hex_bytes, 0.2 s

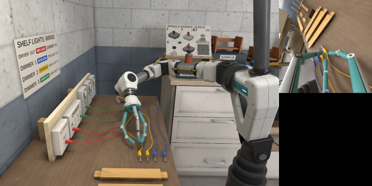R 6 485 733, 18 67 -72, -16 74 65, 26, tips 0 -19 200, 17 9 199, -17 10 200. Base. Camera 529, 1 35 94, 100 -3 0

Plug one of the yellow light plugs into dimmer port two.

8057C68D6800800800D99800800800800800800800800800800800800
